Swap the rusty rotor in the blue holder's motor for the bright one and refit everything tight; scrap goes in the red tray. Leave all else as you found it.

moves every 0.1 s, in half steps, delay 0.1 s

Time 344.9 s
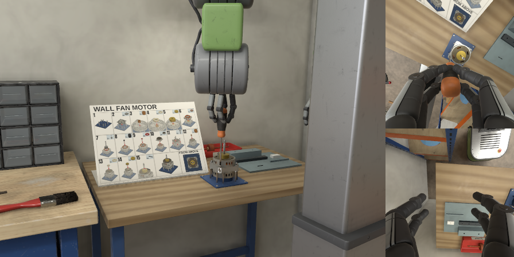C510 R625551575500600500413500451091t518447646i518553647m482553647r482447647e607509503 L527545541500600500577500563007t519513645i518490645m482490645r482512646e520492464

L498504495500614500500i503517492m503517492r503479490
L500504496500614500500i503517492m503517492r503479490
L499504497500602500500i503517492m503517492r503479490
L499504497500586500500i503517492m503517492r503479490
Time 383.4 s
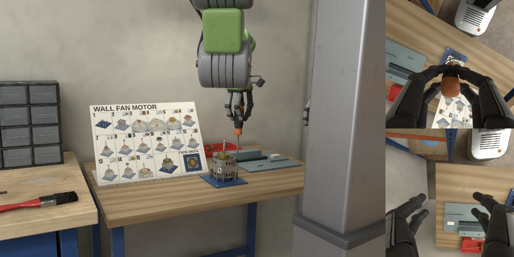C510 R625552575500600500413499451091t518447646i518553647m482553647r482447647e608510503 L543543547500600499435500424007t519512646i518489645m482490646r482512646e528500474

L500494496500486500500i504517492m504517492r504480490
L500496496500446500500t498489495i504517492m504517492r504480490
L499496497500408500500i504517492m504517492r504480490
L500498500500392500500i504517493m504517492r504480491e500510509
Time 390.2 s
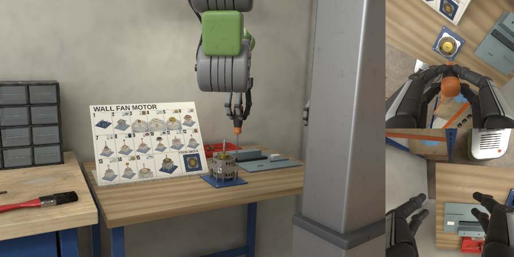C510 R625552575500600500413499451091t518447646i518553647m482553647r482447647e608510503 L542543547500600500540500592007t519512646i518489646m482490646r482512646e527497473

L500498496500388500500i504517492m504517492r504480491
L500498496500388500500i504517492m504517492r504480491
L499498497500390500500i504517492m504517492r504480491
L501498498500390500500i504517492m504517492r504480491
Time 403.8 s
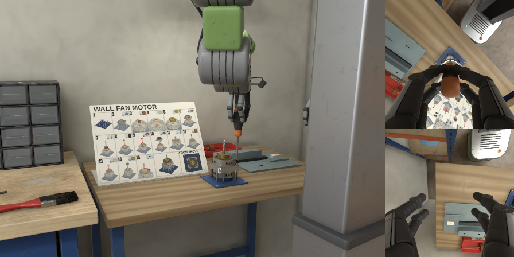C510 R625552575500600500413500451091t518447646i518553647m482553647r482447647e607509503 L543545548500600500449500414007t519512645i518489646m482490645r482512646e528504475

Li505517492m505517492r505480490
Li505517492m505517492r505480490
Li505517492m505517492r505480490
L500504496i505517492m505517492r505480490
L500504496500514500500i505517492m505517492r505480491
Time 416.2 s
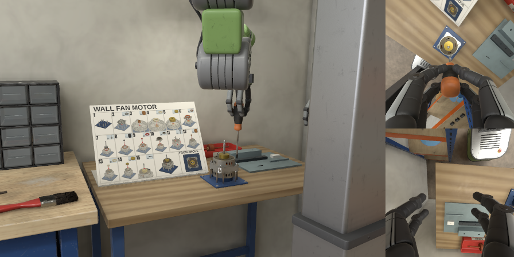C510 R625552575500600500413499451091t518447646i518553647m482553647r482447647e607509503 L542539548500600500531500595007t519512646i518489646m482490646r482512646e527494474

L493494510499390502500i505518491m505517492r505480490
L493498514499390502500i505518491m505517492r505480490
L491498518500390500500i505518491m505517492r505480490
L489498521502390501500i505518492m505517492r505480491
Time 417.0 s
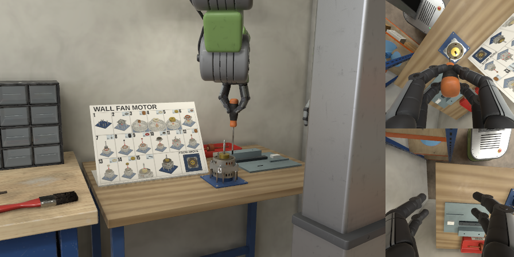C510 R625552575500600500413500451091t518447646i518553647m482553647r482447647e607509503 L539538556500600499403500525007t519512646i518489646m482490646r482512646e527498484

L488498519502390501500i505518491m505517492r505480490
L489496517503390499500i505518492m505517492r505480491
L491498513501390498500i505517492m505517492r505480491
L494502508500390500500i505517492m505517492r505480491
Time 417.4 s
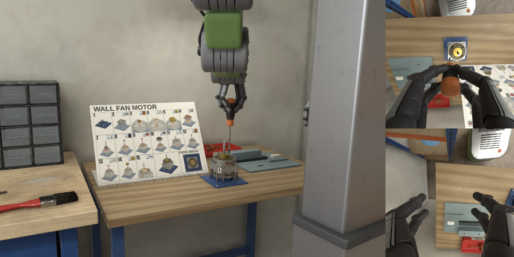C510 R625552575500600500413500451091t518447646i518553647m482553647r482447647e607509503 L537538561500600500415500447007t519512646i518489646m482490646r482512646e526499489

L494506504500390500500i505518492m505517492r505480490
L496508498502390501500i505518492m505517492r505480490
L497510496502390501500i505517492m505517492r505480490
L500508496500390500500i505518491m505517492r505480490
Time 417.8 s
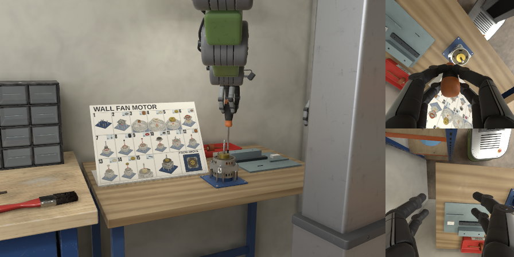C510 R625552575500600500413500451091t518447646i518553647m482553647r482447647e607509503 L536540563500600500481500402007t519512646i518489646m482490646r482512646e526502489

L497504496500396500500i505518491m505517492r505480490
L497502496500434500500i505518491m505517492r505480490
Li505517492m505517492r505480491
Li505517492m505517492r505480491
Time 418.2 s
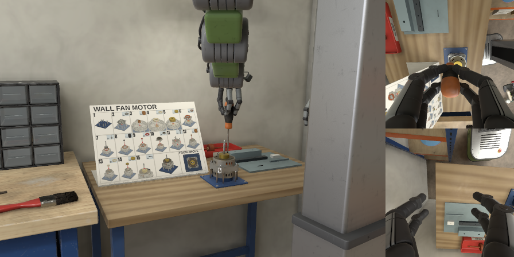C510 R625552575500600500413499451091t518447646i518553647m482553647r482447647e607509503 L536541563500600500539500408007t519512646i518489646m482490646r482512646e526502490

L498496495502500501500i505517492m505517492r505480491
Li505517492m505517492r505480490
Li505517492m505517492r505480490
L500498496i505517492m505517492r505480490
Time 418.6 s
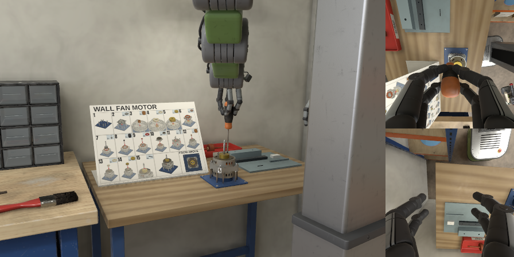C510 R625552575500600500413499451091t518447646i518553647m482553647r482447647e607509503 L535541563500600500540500408007t519512646i518489646m482490646r482512646e526503489

L499504497i505517492m505517492r505480491
L499510497i505517492m505517492r505480491
L499510497i505517492m505517492r505480490
L499508497i505517492m505517492r505480490
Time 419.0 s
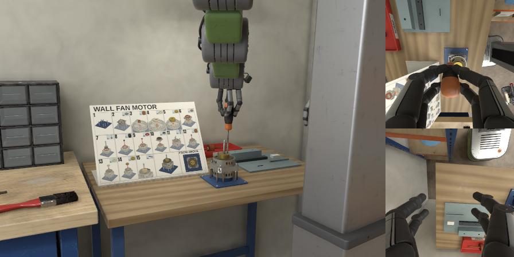C510 R625552575500600500413499451091t518447646i518553647m482553647r482447647e607509503 L536543563500600500540500408007t519512646i518489646m482490646r482512646e526503489

L500506496i505517492m505517492r505480490
L498506495500504500500i505517492m505517492r505480491
L498506495500532500500i505517492m505517492r505480491
L498506495500562500500i505517492m505517492r505480491
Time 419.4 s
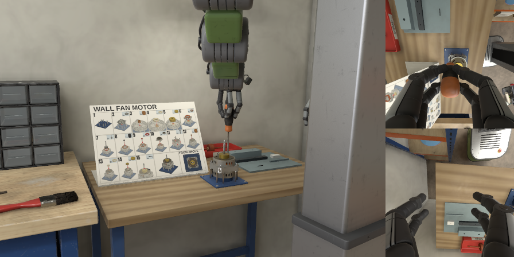C510 R625552575500600500413499451091t518447646i518553647m482553647r482447647e607509503 L536544563500600500536500407007t519512646i518489646m482490646r482512646e526503489

L498506495498576499500i505517492m505517492r505480491
L497506496498580499500i505517492m505517492r505480491
L497506496500580500500i505517492m505517492r505480491
L498504495500580500500i505517492m505517492r505480491
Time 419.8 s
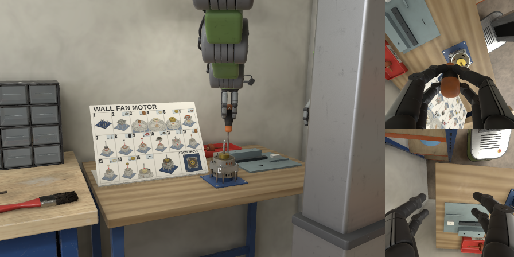C510 R625552575500600500413499451091t518447646i518553647m482553647r482447647e607509503 L536544563500600500482500402007t519512646i518489646m482490646r482512646e526503489

L499504493500580500500i505517492m505517492r505480491
L498504495500580500500i505517492m505517492r505480491
L498504495500580500500i505517492m505517492r505480491
L498504495500578500500i505517492m505517492r505480491
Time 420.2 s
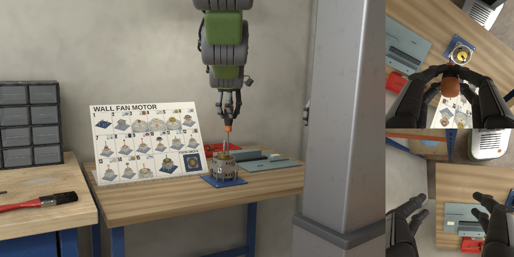C510 R625552575500600500413500451091t518447646i518553647m482553647r482447647e607509503 L536544563500600500431500428007t519512646i518489646m482490646r482512646e525502489

L500504496500580500500i505517492m505517492r505480491
L500504496500576500500i505517492m505517492r505480491
L498504495500548500500i505517492m505517492r505480491
L498504495i505517492m505517492r505480491
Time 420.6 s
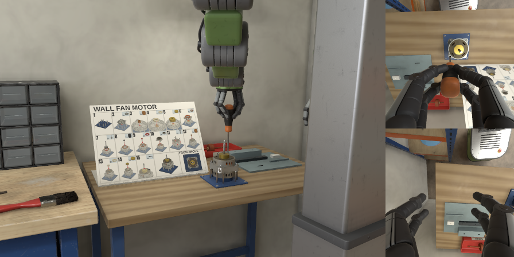C510 R625552575500600500413499451091t518447646i518553647m482553647r482447647e607509503 L536544563501600500403501474007t519512646i518489646m482490646r482512646e525501489

Li505517492m505517492r505480491
Li505517492m505517492r505480491
L498504495500508500500i505517492m505517492r505480491
L501504494500546500500i505517492m505517492r505480491
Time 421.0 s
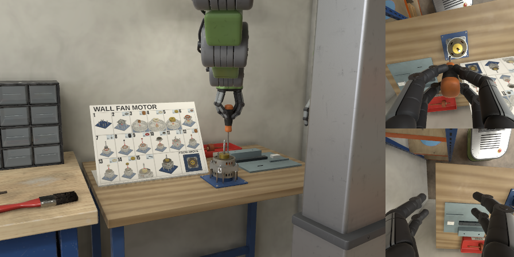C510 R625552575500600500413500451091t518447646i518553647m482553647r482447647e607509503 L536544563500600500403500478007t519512646i518489646m482490646r482512646e525501489

L501504494500588500500i505517492m505517492r505480491
L501504494500608500500i505517492m505517492r505480491
L499504493500614500500i505517492m505517492r505480491
L500504496500614500500i505517492m505517492r505480491
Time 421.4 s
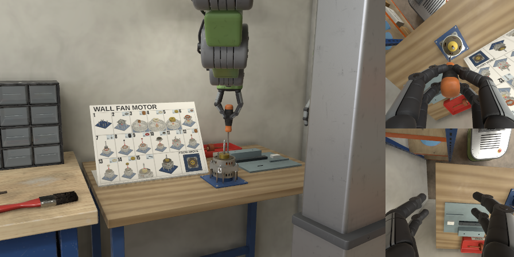C510 R625552575500600500413499451091t518447646i518553647m482553647r482447647e607509503 L536544563500600500408500539007t519512646i518489646m482490646r482512646e526500488

L500504496500614500500i505517492m505517492r505480491
L499504493500614500500i505517492m505517492r505480491
L499504493500614500500i505517492m505517492r505480491
L498504495500614500500i505517492m505517492r505480491
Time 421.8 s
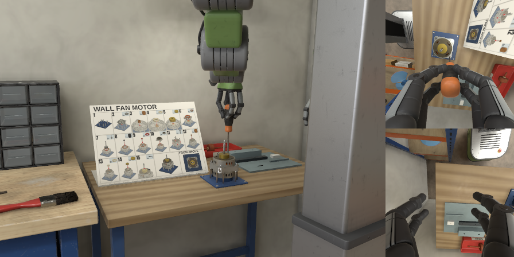C510 R625552575500600500413499451091t518447646i518553647m482553647r482447647e607509503 L536544563500600500467500594007t519512646i518489646m482490646r482512646e526498488

L498504495500614500500i505517492m505517492r505480491
L498504495500614500500i505517492m505517492r505480491
L498504495500614500500i505517492m505517492r505480491
L498504495500612500500i505517492m505517492r505480491
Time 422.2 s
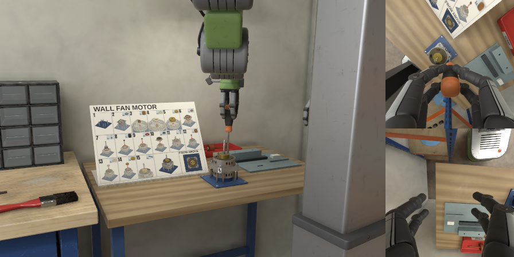C510 R625552575500600500413499451091t518447646i518553647m482553647r482447647e607509503 L536544563500600500548500588007t519512646i518489646m482490646r482512646e526495487

L498504495500612500500i505517492m505517492r505480491
L498504495500614500500i505517492m505517492r505480491
L498504495498614499500i505517492m505517492r505480491
L498504495498614499500i505517492m505517492r505480491
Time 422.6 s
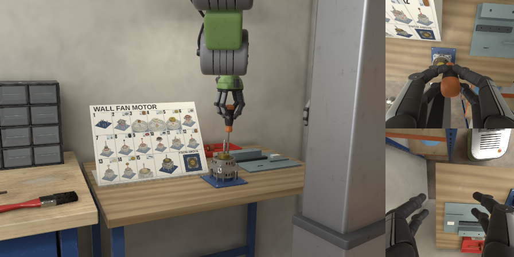C510 R625552575500600500413499451091t518447646i518553647m482553647r482447647e607509503 L536544563500600500597500525007t519512646i518489646m482490646r482512646e525492487

Re501502503 L497504496500606500500i505517492m505517492r505480491e498476499
L498504495500572500500i505517492m505517492r505480490
L500502496500536500500i505517492m505517492r505480491
L500494496i505517492m505517492r505480491
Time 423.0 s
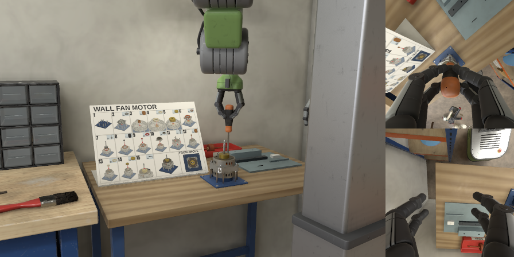C510 R625552575500600500413499451091t518447646i518553647m482553647r482447647e607509503 L536544563500600500593500463007t519512646i518489646m482490646r482512646e525489486

L498486495500496500500i505517492m505517492r505480491
L498486495500454500500i505517492m505517492r505480490
L500492496500412500500i505517492m505517492r505480490
L500496496500392500500i505517492m505517492r505480490
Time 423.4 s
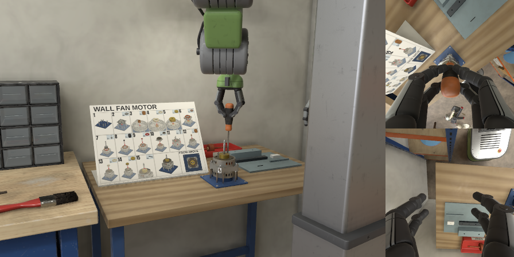C510 R625552575500600500413499451091t518447646i518553647m482553647r482447647e607509503 L536543563500600500598500482007t519512646i518489646m482490646r482512646e525489486

L500496496500390500500i505517492m505517492r505480491
L499498497500390500500i505517492m505517492r505480491
L499498497500388500500i505517492m505517492r505480491
L500498496500388500500i505517492m505517492r505480490
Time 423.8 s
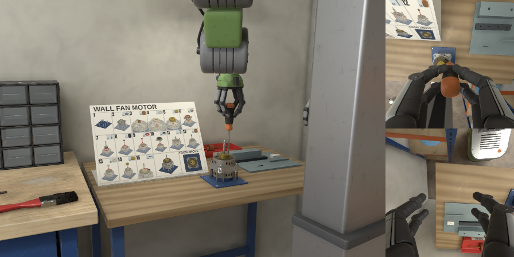C510 R625552575500600500413499451091t518447646i518553647m482553647r482447647e607509503 L536543563500600500580500560007t519512646i518489646m482490646r482512646e525493487

L500498496500388500500i505517492m505517492r505480490
L500498496500388500500i505517492m505517492r505480490
L499498497499388502500i505517492m505517492r505480490
L499498497499388502500i505517492m505517492r505480491
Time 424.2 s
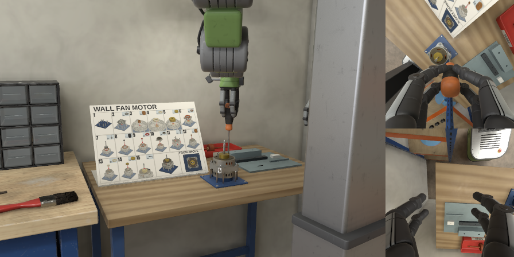C510 R625552575500600500413499451091t518447646i518553647m482553647r482447647e607509503 L536543563500600500510500599007t519512646i518489646m482490646r482512646e526496488

L499496497500388500500i505517492m505517492r505480491
L499496497502388501500i505517492m505517492r505480490
L499498497500388500500i505517492m505517492r505480490
L500500496500388500500i505517492m505517492r505480490
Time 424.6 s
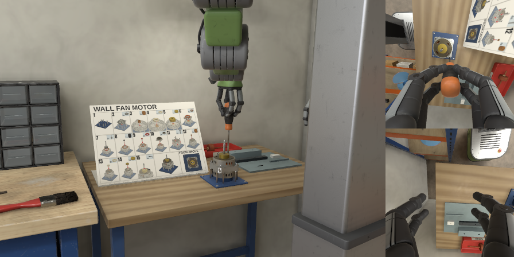C510 R625552575500600500413499451091t518447646i518553647m482553647r482447647e607509503 L536542563500600500433500574007t519512646i518489646m482490646r482512646e526498488

L498498495500388500500i505517492m505517492r505480490
L498496495500388500500i505517492m505517492r505480491
L497498496500388500500i505517492m505517492r505480491
L499498497500388500500i505517492m505517492r505480490
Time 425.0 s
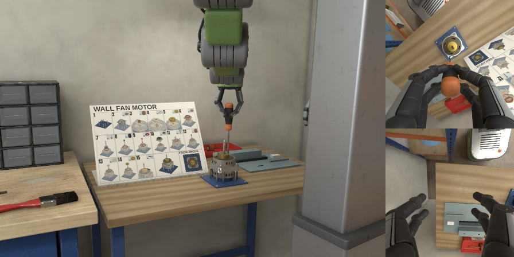C510 R625552575500600500413499451091t518447646i518553647m482553647r482447647e607509503 L536543563500600500400500501007t519512646i518489646m482490646r482512646e526500489

L499498497500388500500i505517492m505517492r505480490
L498498495500388500500i505517492m505517492r505480490
L498496495500390500500i505517492m505517492r505480490
L498500495500402500500t499489495i505517492m505517492r505480490
